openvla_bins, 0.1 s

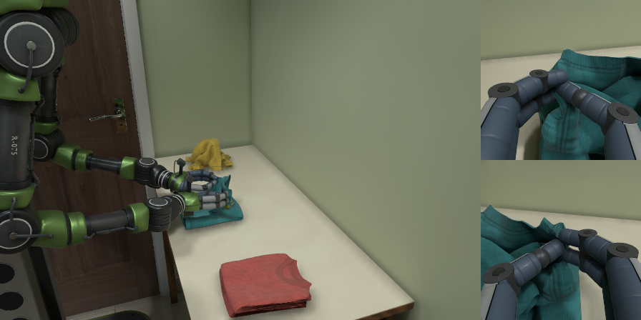R -51 113 1166, 91 -9 41, 42 21 -88, 0, tips 0 -5 141, 12 6 144, -12 7 145. L -88 72 1265, 97 -1 24, 21 52 -83, 0, tips 0 4 141, 12 -2 142, -12 -7 145. Base. Camera 649, -2 -92 -40

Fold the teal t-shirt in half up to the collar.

124 132 128 128 128 128 0 128 128 128 128 128 128 128 128 128 124 132 127 128 128 128 0 128 128 128 128 128 128 128 128 128 128 128 128
